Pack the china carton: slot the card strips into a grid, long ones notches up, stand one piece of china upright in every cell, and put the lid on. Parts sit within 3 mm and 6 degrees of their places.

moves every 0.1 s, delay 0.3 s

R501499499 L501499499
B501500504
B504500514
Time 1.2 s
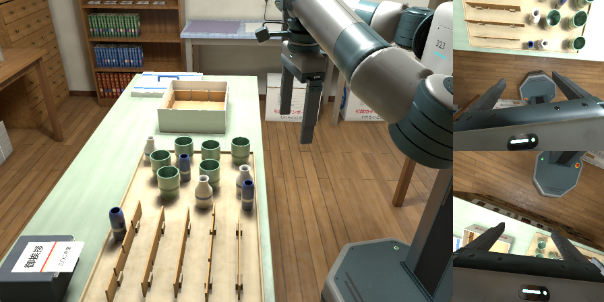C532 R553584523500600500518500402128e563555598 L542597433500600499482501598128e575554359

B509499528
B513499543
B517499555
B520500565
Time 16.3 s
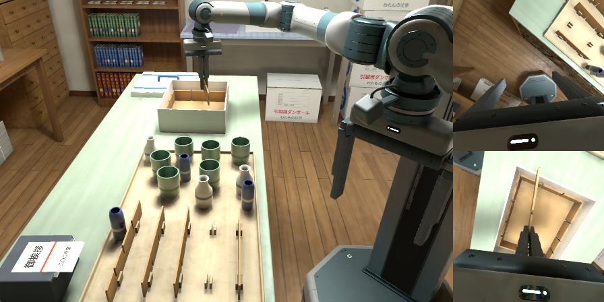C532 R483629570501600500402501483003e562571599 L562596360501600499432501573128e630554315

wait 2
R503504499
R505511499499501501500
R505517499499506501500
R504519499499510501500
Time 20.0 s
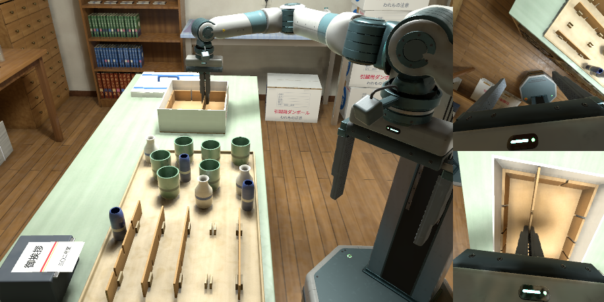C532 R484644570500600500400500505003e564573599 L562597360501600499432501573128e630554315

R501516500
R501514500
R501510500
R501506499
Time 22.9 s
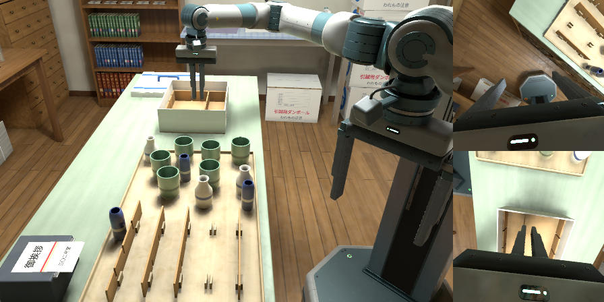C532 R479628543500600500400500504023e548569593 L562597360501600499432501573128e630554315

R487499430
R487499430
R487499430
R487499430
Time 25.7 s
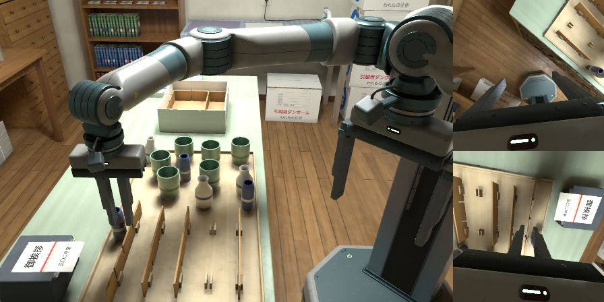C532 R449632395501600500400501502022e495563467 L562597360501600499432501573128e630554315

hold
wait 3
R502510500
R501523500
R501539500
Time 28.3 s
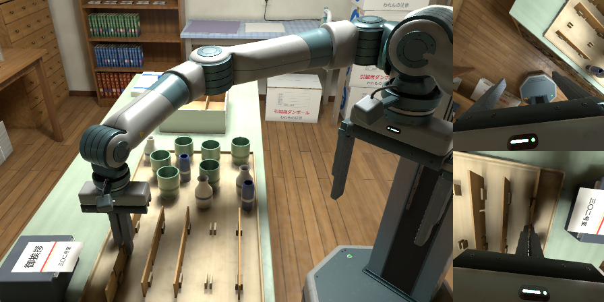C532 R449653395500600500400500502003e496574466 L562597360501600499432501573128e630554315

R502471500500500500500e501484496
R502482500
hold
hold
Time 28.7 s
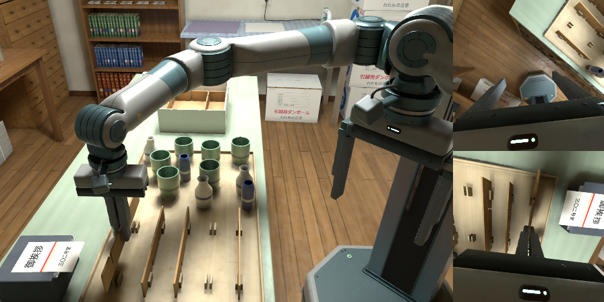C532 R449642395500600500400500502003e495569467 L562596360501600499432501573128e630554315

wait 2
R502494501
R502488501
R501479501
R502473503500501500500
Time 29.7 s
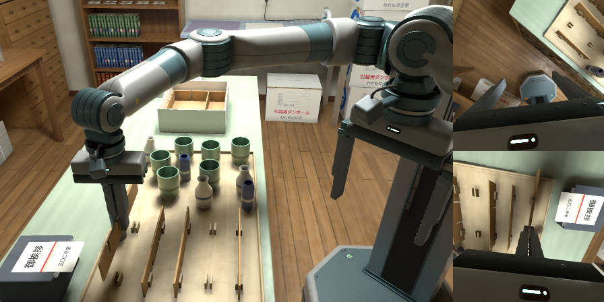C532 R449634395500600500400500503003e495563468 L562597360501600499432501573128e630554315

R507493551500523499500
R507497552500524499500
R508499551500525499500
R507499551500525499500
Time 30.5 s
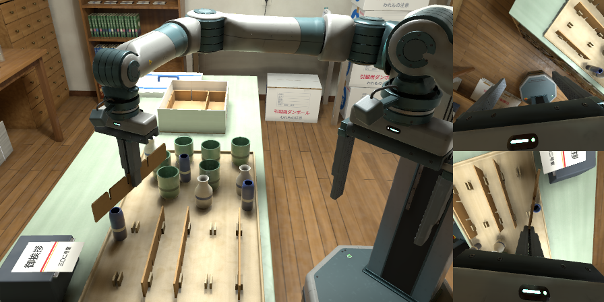C532 R451626422499600499410500544003e491558499 L562597360501600500432501573128e630554315

R507498550500525499500
R507498551500525499500e510500543
R507498551500525499500e512498543
R507499551500524500500e513500542
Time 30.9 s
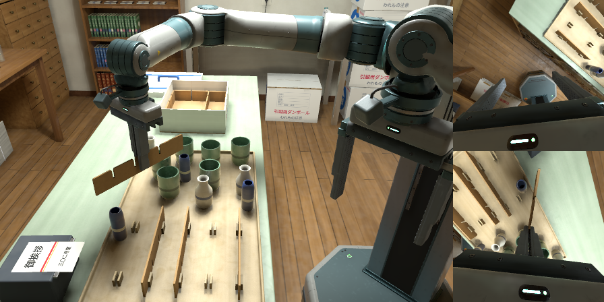C532 R453626438499600500426499567003e492559515 L562596360501600500432501573128e630554315

R508498550500524500500
R508499550501525500500
R507498550501525500500
R507499550501525500500
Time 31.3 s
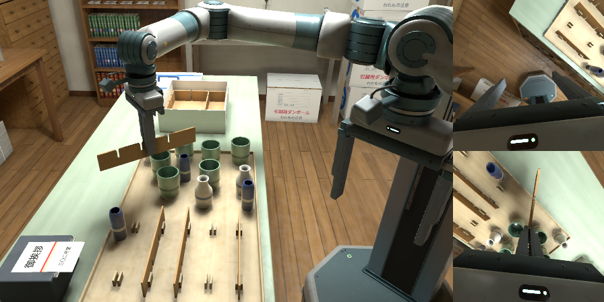C532 R455626455500600500447500585003e496559530 L562597360501600500432501573128e630554315

R507498550500525500500
R507498551500525500500
R507498551500525500500
R507499551500524499500
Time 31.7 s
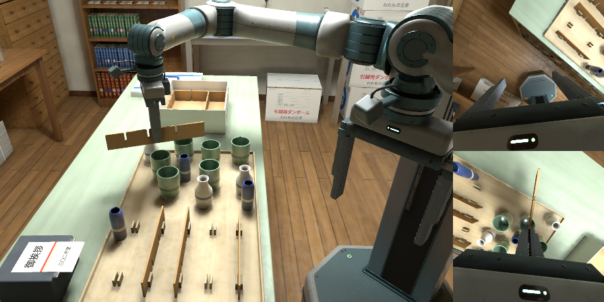C532 R456626471499600500473500596003e501560544 L562596360501600500432501573128e630554315

R507499550500524499500
R507499550500524500500
R507499550501525500500
R508499551501525500500
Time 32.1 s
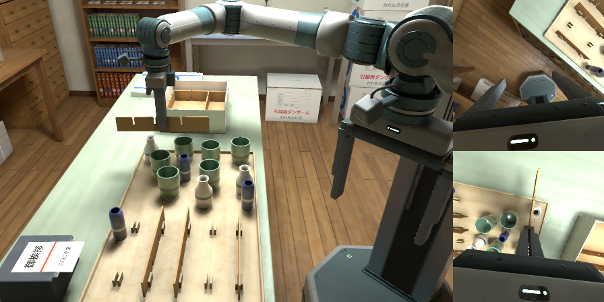C532 R458626488499600500501500600003e508562557 L562596360501600499432501573128e630554315

R508499551501525500500
R507498551500525500500
R507498550500525500500
R507498550500525500500
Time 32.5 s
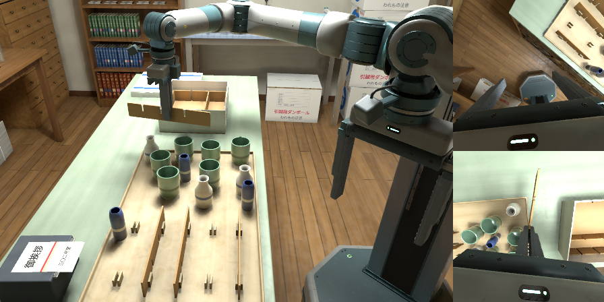C532 R460626504500600500529500596003e516564568 L562596360501600499432501573128e630554315

R507499550501525500500
R507499551501525500500
R507499551501525500500e524507518
R507498551500524500500e524509517
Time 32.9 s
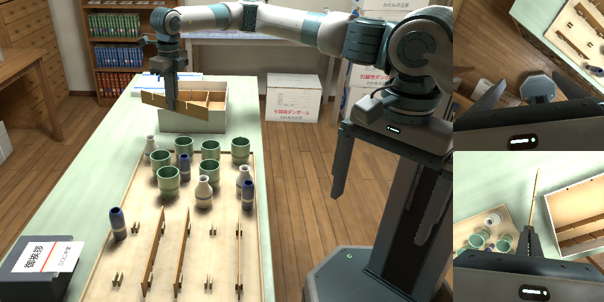C532 R461626520500600500554500584003e525566577 L562596360501600499432501573128e630554315

R507498550500524500500
R507498550500524500500
R507499550501525500500
R507499550501525500500
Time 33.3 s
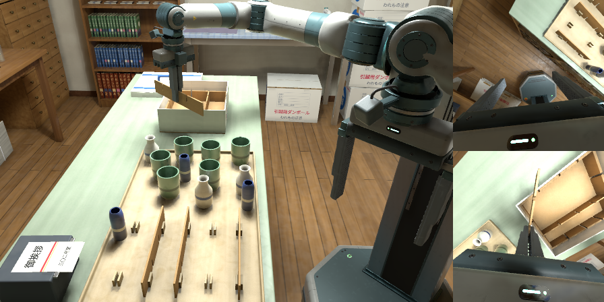C532 R463626537500600500575500566003e534568584 L562597360501600500432501573128e630554315

R507500552501525500500
R508503552500524500500e520504511
R506507545500520500500e515505508
R505510534500515500500e513507506
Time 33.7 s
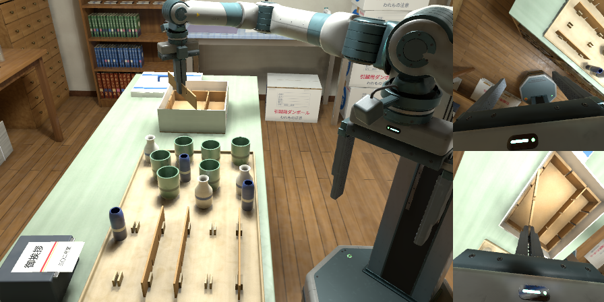C532 R464626553500600500591500542003e541569589 L562596360501600499432501573128e630554315

R503508520501508500500e507503503
hold
hold
R501499500
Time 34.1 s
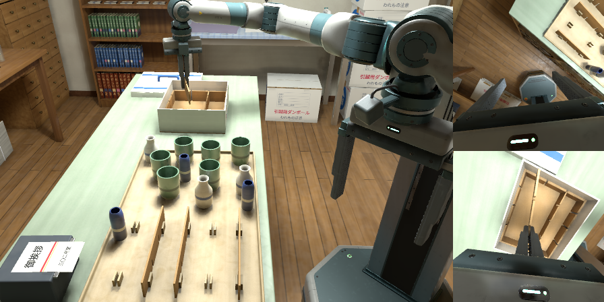C532 R466628568501600500598499520003e547571592 L562596360501600499432501573128e630554315

hold
hold
hold
hold
hold
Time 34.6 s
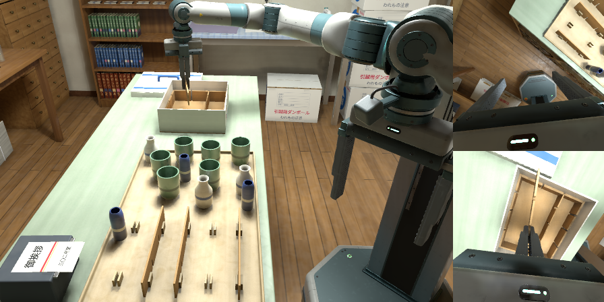C532 R466629571501600501599499517003e548571592 L562596360501600499432501573128e630554315

hold
R502505500500500501500
R502512501500501501500
R502518501500505501500
R502520501500510500500
R502520500500515500500
R501520500500516500500
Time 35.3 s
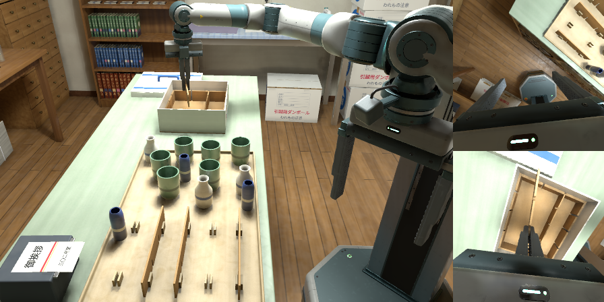C532 R466632571500600501599500516003e548571593 L562596360501600499432501573128e630554315

R501517500499513501500e498505499
R501513500499508501500
R501509500
R502507500500502500500
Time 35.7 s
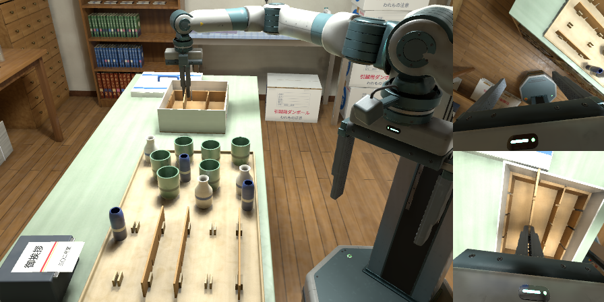C532 R466639571501600501600499501003e548571593 L562596360501600499432501573128e630554315

R502506500
R502506500
hold
R501502500
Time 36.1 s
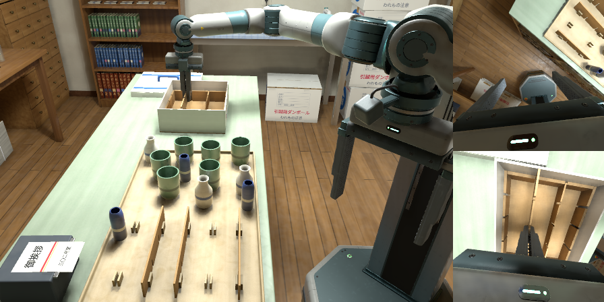C532 R466642571500600500600500496003e549573593 L562596360501600499432501573128e630554315

hold
hold
R501499500
R501498500
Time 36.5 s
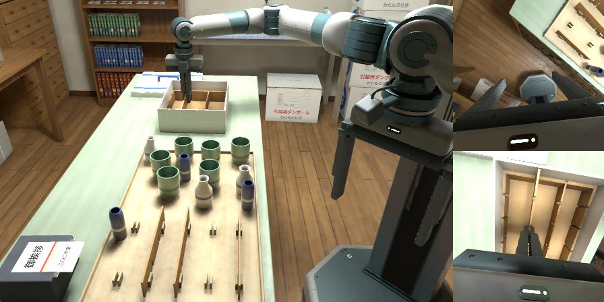C532 R466644571500600501600500495003e548572593 L562597360501600499432501573128e630554315

R501497500
R501496500499499501500
R501497500
R501499499
R501500499
R501502500
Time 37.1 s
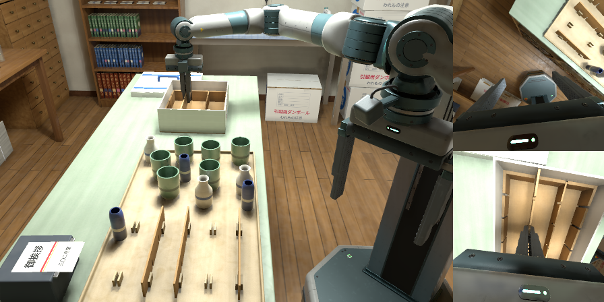C532 R466643571500600500600500495003e549572593 L562597360501600499432501573128e630554315

R501501500
hold
hold
R501499500
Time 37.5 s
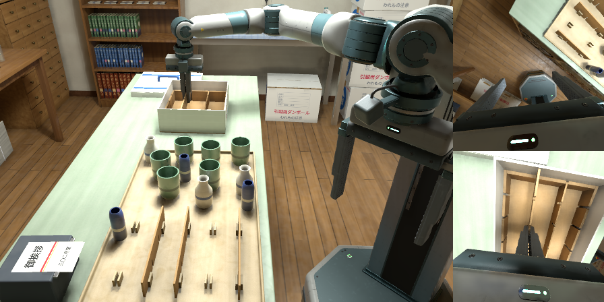C532 R466643571500600501600500496003e549572593 L562596360501600499432501573128e630554315

R501498500
R502497500
R502496500499500500500
R502497500
R501499500
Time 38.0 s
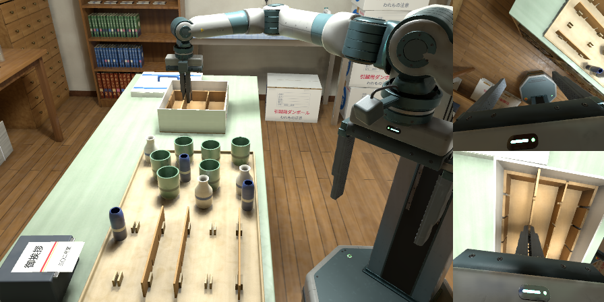C532 R466643571500600501600500496003e549572593 L562597360501600499432501573128e630554315

R501501500
R501502500
hold
hold
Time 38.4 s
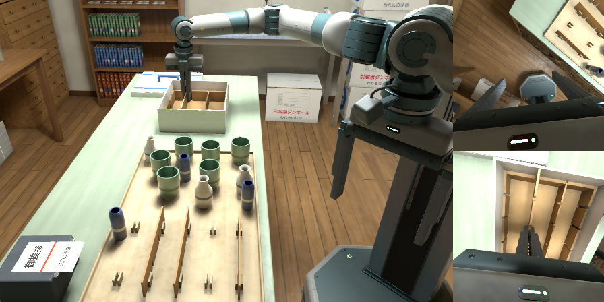C532 R466643571500600500600500496003e549572593 L562596360501600499432501573128e630554315

hold
R502499499
R502498499
R502497499
R502496499
R502497499
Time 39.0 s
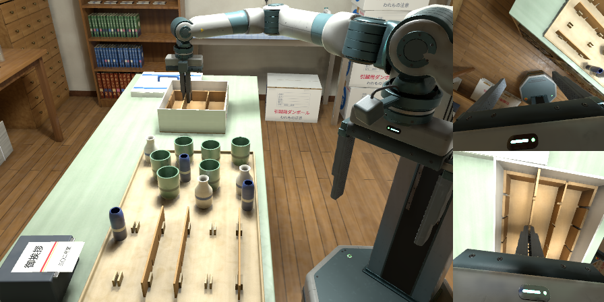C532 R466644571500600501600500496003e548572593 L562596360501600499432501573128e630554315

R502499500
hold
R501502500
hold
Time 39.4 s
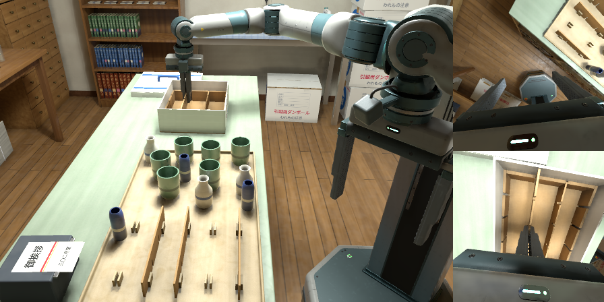C532 R466643571500600500600500496003e549572593 L562596360501600499432501573128e630554315

hold
hold
hold
hold
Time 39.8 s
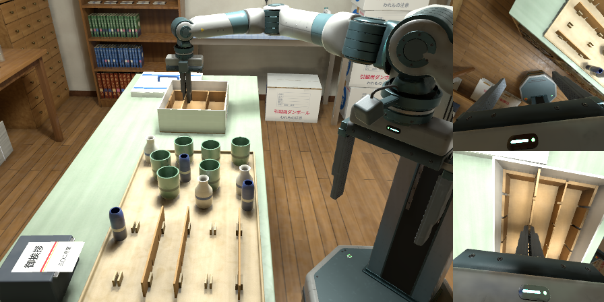C532 R466644571500600500600500496003e549572593 L562596360501600499432501573128e630554315

hold
R501498500
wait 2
R501504500
R501510500500501500500
R501515500e497505498
R501517500e496503498
R501517500e497504498
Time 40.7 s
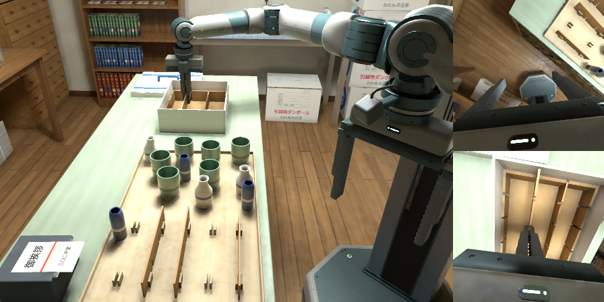C532 R466645571500600500600500496003e549572593 L562596360501600499432501573128e630554315

R502517500
R501514500
R501510500
R501505500
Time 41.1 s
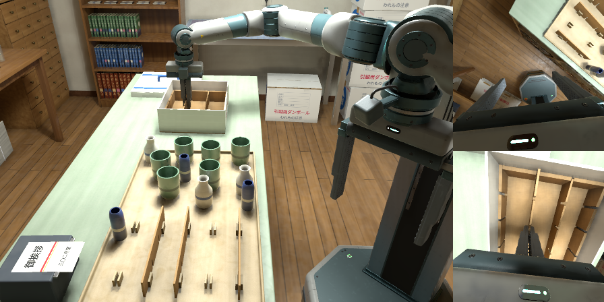C532 R466650571500600500600500495003e548573592 L562596360501600499432501573128e630554315

hold
hold
hold
R501499500500500500515
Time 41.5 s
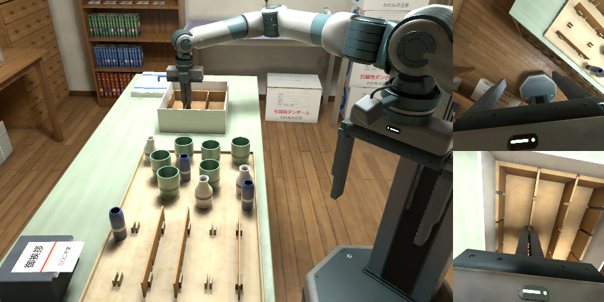C532 R466654571500600500600500495003e548573592 L562596360501600499432501573128e630554315

R501499500500500500510
hold
hold
hold
hold
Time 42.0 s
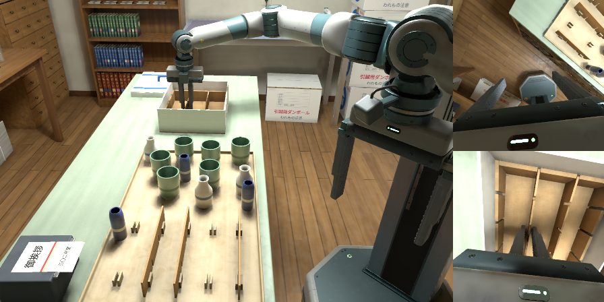C532 R466654571500600500600500495013e548573592 L562596360501600499432501573128e630554315

hold
R502489500
R502479500
R502464500
R502457500e499498500
R501464500
R501479500
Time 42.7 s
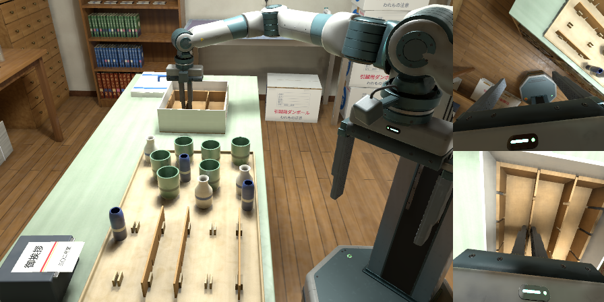C532 R466652571500600500600500495013e548573592 L562596360501600499432501573128e630554315

hold
hold
hold
hold
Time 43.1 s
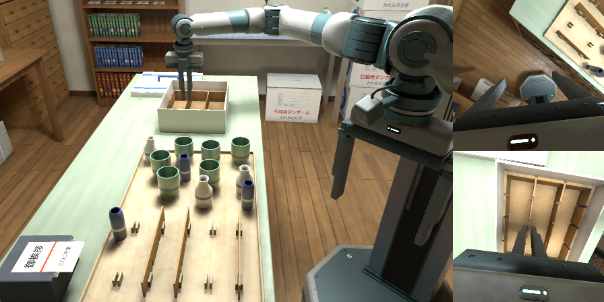C532 R466641571500600500600500495013e549572593 L562597360501600499432501573128e630554315

R502481500
R502465497500499500500
R505459485500494500500
R508467471500487500500e494498497
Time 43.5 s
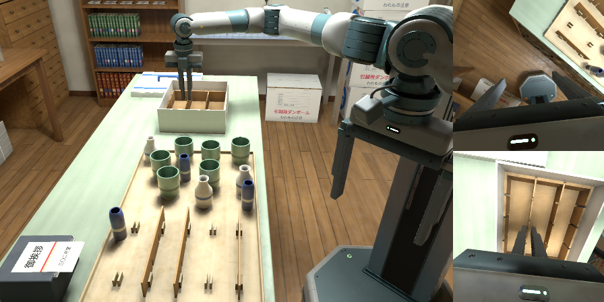C532 R466641571500600500600500495013e549572593 L562596360501600499432501573128e630554315

R511480458500481500500e492500496
R512490451500477500500e490500495
R513495449500476500500e489500494
R514498450500475500509
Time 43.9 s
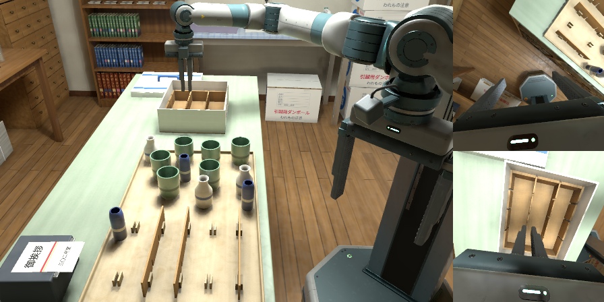C532 R468629566500600500600500503013e548571593 L562596360501600499432501573128e630554315

R514498451500475500500
R514499451500475499500
R513499451499475499500
R513499451499474500500
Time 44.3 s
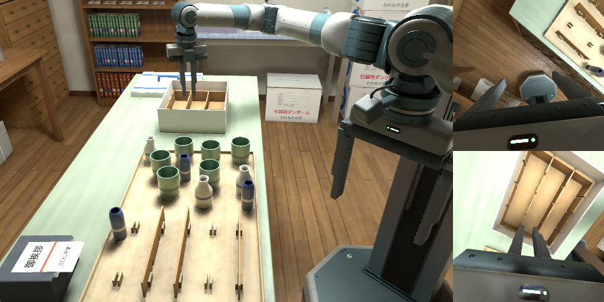C532 R471628550500600501596500530022e546571591 L562596360501600499432501573128e630554315

R513499452499474500500
R513498451499475500500e478497486
R513498451499475500500e476499483
R513498451500475500500
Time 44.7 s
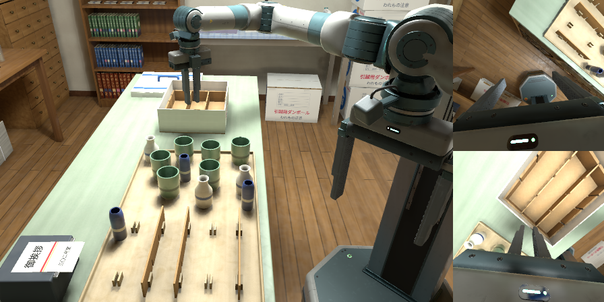C532 R475628534500600501583500556022e541569589 L562597360501600499432501573128e630554315

R513498451500475500500
R513499452500475500500
R513499451499475499500
R513499451499475499500
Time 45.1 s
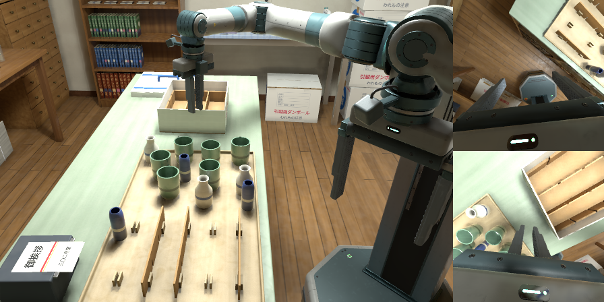C532 R479628518499600501564500577022e534569584 L562596360501600499432501573128e630554315

R514499451499475500500
R513499452500475500500
R513499451500475500500
R513498451500475500500
